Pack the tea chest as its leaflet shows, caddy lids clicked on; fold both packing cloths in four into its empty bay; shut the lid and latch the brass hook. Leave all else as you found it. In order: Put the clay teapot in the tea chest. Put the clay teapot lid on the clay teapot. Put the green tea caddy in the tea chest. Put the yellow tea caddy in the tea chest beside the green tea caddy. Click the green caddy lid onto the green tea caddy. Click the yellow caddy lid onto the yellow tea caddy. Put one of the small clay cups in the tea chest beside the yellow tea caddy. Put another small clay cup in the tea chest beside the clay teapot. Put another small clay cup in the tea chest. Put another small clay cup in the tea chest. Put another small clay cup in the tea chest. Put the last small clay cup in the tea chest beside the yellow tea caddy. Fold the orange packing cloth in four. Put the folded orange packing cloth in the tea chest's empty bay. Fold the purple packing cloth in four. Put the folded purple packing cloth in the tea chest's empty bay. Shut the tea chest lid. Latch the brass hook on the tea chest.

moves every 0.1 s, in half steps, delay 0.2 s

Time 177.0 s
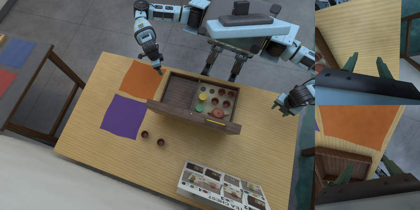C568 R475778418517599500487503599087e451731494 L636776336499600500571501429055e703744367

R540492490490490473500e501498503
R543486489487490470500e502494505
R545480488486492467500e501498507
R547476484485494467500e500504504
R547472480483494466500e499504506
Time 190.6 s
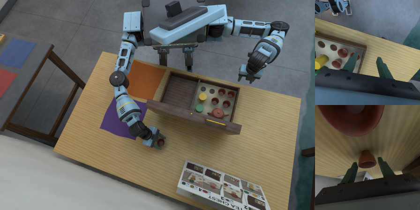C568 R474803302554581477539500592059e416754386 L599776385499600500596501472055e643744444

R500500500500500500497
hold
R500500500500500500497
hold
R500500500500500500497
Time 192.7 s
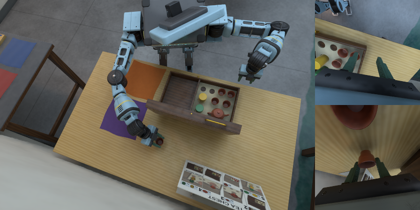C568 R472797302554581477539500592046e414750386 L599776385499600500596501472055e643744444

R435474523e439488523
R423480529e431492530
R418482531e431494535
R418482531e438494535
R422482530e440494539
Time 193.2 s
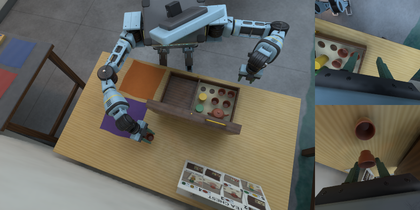C568 R458788308554581477539500592046e399745392 L599776385499600500596501472055e643745444

R430486538e441496541
R443490549500504500500e439498547
R465488561500510500500e437492557
R482498578502512501500e435496565 Le501506498
R494498585501512498500e439498567
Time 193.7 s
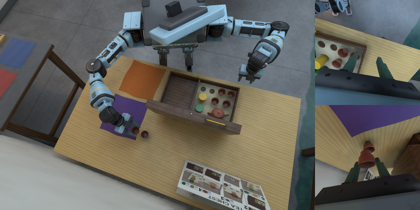C568 R438783318554581476540501592046e382744403 L599776385499600500596501472055e643744444

R498498587501514498500e443498571
R500496586500516500500e455490565
R503496585500514500500
R514498581500510500500
R528500574503506499500
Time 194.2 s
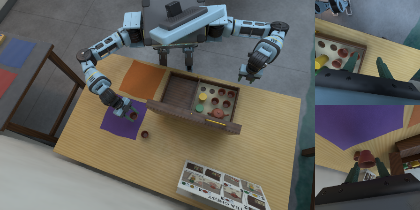C568 R436782341550581469552500585046e366742422 L599776385499600500596501472055e643744444

R548496564503500499500
R562498557502496501500
R573498553500494500500
R575498552500492500500e514488474 Le501500498
R573500553500492500500e519486469
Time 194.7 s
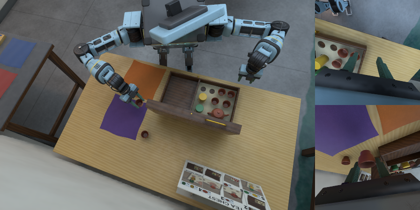C568 R444782359549581467556500583046e362742430 L599776385499600500596501472055e643744444

R573498553500494500500e523488464
R573496551500494500500e528488458
R573496551500492500500e532488453
R576500550500492500500e540490446
R577500548501492498500e547488445
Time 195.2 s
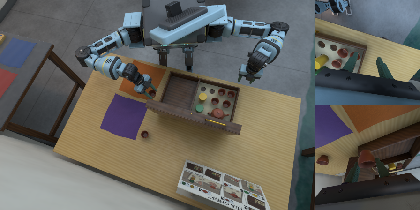C568 R464781373551581469551500586046e367739421 L599776385499600500596501472055e643745444

R580500537501492498500e559486439
R583500525500492500500e569484435
R587500516500492500500
R588500509500492500500
R589500508500492500500
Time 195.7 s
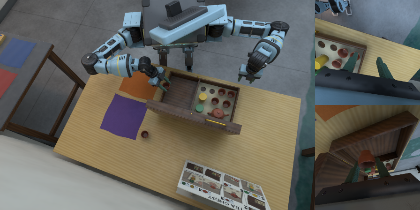C568 R485781385553580473545500589046e382735404 L599776385499600500596501472055e643745444

R589502508500492500500e590492453
R589502508500490500500e591494460
R591502509500490500500e588498466
R589502508501492498500e591500474
R589502508501492498500e586496480
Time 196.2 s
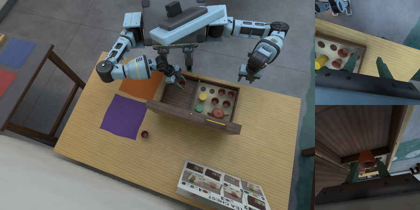C568 R512781388554581478537500593046e406733390 L599776385499600500596501472055e643745444

R588502505500492500500e589500484
R590502501498492499500e586504489
R588506494e584508494
R583508487500498500500e578510498
R576512482e572512502
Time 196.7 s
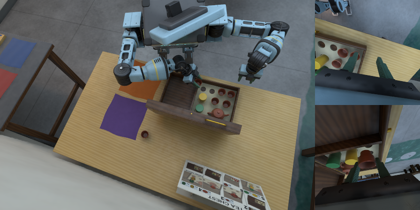C568 R535782389556581482530500595046e431733384 L599776385499600500596501472055e643745444

R570518481e562514504
R549528485
R527534490
R510534493
R501534498
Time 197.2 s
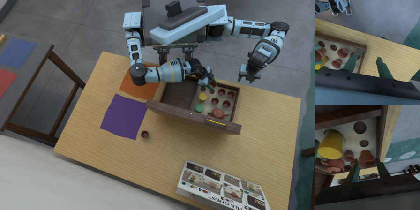C568 R556786385556581484528500596046e450737385 L599776385499600500596501472055e643745444

R498526499
R500516500
hold
hold
hold
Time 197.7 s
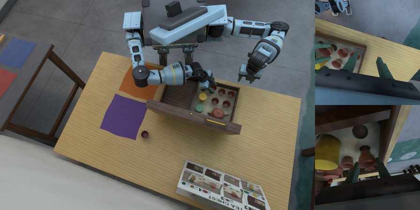C568 R558795384556581483529500596046e451742384 L599776385499600500596501472055e643745444

R500506500
R501510498
R503512497
R503514497
R503514499
R501512498
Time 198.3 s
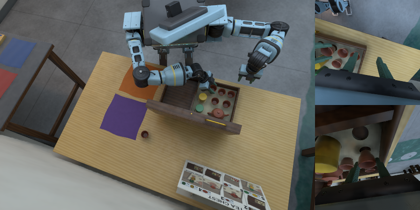C568 R559796384556581483529500596046e452743384 L599776385499600500596501472055e643745444

R501506498
hold
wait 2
R500502500
R500506500
R500508500
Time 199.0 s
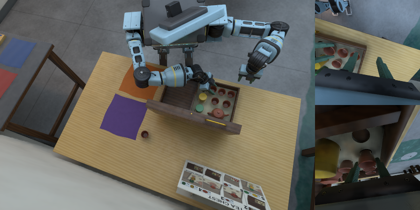C568 R559799383556581483529500596046e452745384 L599776385499600500596501472055e643745444

R500508500
R500508500
R500508500
R500500500
hold
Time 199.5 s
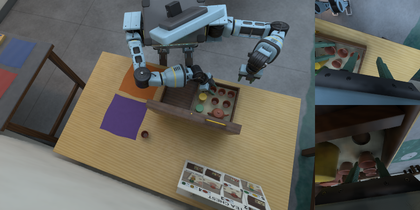C568 R559801383556581483529500596046e452746384 L599776385499600500596501472055e643745444

hold
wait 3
R500500500500500500505
hold
hold
hold
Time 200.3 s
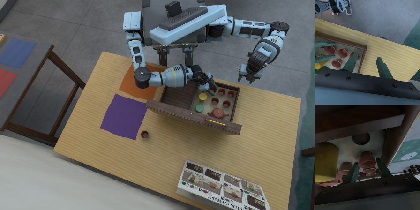C568 R559801383556581483529500596051e452746384 L599776385499600500596501472055e643745444

hold
R500492500
R497482501
R495468502
R490458502
R481454502
R472454505501502503503
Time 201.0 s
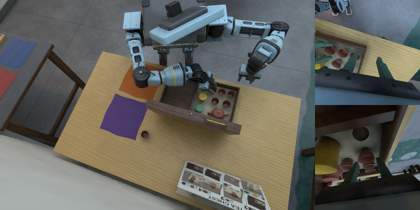C568 R558795384556581483529500596051e452744384 L599776385499600500596501472055e643745444

R452460509502504505500e463460499
R434468514503504508503
R422472513504504511500
R418476511504506511500
R415484507505508509500
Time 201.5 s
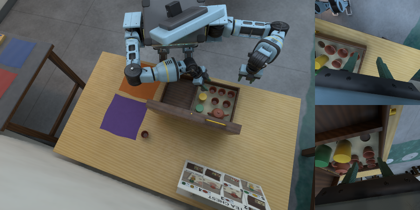C568 R546784386552583483531500595057e443735384 L599776385499600500596501472055e643745444

R411492501505506509500e424484507
R410498494503506508500
R411500492501508507504
R411502492504508506500
R411502492504506506500e419500522
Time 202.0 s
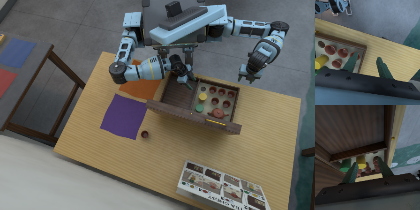C568 R522781387545588482537500593057e423731386 L599776385499600500596501472055e643745444

R411502492504506506500e421498528
R412502491502508505500e423496533
R412502491502508505500
R411500492504508506503
R412502491504508506500
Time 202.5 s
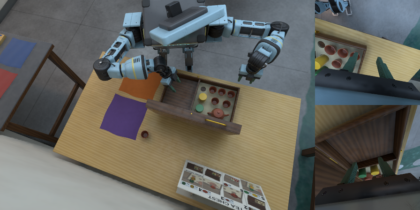C568 R497782385539590481544500590061e401731393 L599776385499600500596501472055e643745444

R414502487501506507500
R417502480504504506500
R419504470504504506500e445504548
R424504459502502505500
R427504453502500505500
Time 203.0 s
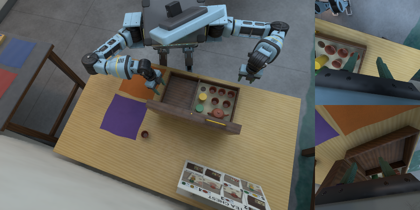C568 R473782381533593482549499587064e381734405 L599776385499600500596501472055e643745444

R428504450504500506500
R429504448504502506500
R430504446502502505500
R429504448502500505503
R429504448502500505500e490504513
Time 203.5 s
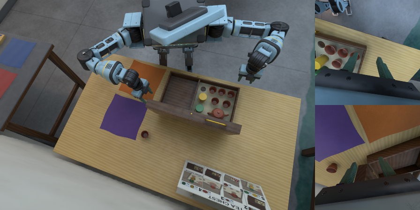C568 R453783368529595485550499587064e372736415 L599776385499600500596501472055e643745444

R430506446502500505500e493498510
R435506444502500505500
R447506443502498505500
R469506433501494507500
R488508424501490507500
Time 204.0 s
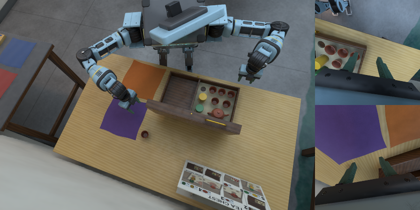C568 R436785354525596487549499587067e369738417 L599776385499600500596501472055e643745444

R504508418502488505500
R512508415502488505500e562496441
R514508416500488504500e569494441
R517508420499488506500
R521510435500492504500
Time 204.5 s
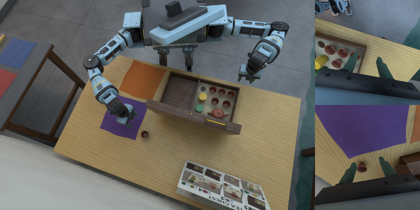C568 R433787331521597492540499592067e381738404 L599776385499600500596501472055e643745444

R529510452499494502500
R535514467499496502500
R538516480
R536514488
R535514492
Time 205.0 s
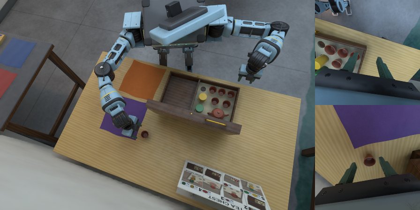C568 R439790317519598494533499594067e399739392 L599776385499600500596501472055e643745444

R527510495
R518506495
hold
R503502499
hold
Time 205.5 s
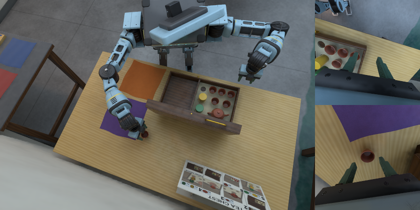C568 R447793315519598494533500594067e405741389 L599776385499600500596501472055e643745444

hold
R500506500
R502516501
R502524501
R502528501499500502497e501504498
R502530501
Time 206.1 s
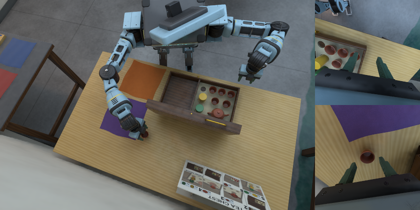C568 R447796316519598494534500594067e405742389 L599776385499600500596501472055e643745444

R503524499
R500522500
R501514498
hold
R502502501
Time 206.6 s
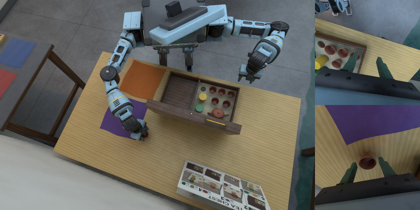C568 R447802316518598493534500594064e405744389 L599776385499600500596501472055e643745444

R500500500500500500497
hold
R500500500500500500497
hold
R499500502500500500497
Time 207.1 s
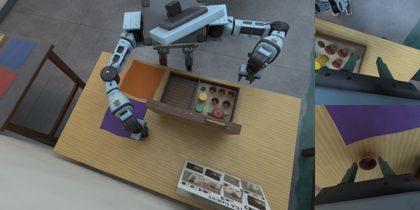C568 R447803315518598493534500594057e405745389 L599776385499600500596501472055e643745444

hold
R500500500500500500497
hold
R500500500500500500497
hold
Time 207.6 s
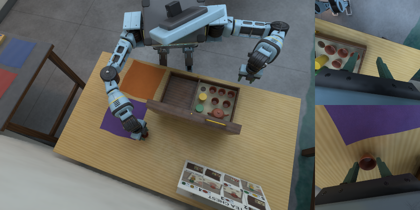C568 R447803316518598493534500594052e405745389 L599776385499600500596501472055e643745444

R500500500500500500497
hold
R500500500500500500497
hold
R500500500500500500497
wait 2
R500492500
R500482500
R500468500
R497456501
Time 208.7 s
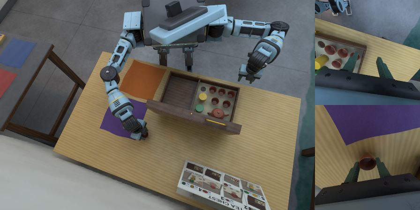C568 R447802316518598493534500594047e405745389 L599776385499600500596501472055e643745444

R489452504
R479456508
R458462516
R440472525e449480525
R438478535500502500500
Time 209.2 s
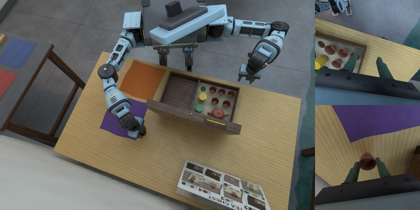C568 R445791316518598493534501594047e403740390 L599776385499600500596501472055e643745444

R446482546500504500500
R465488561503506499500
R484492574503508499500
R496496582502510501500
R503498585500510500500e446494550 Le501500498
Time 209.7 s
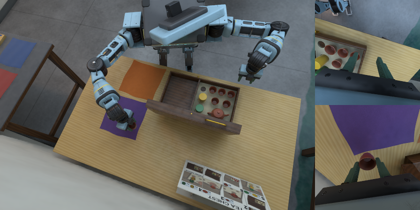C568 R431786326518598493536501593047e386737400 L599776385499600500596501472055e643745444

R507498587500510500500e453492549
R510496584503508499500
R525498575503506499500
R543498566
R559498558
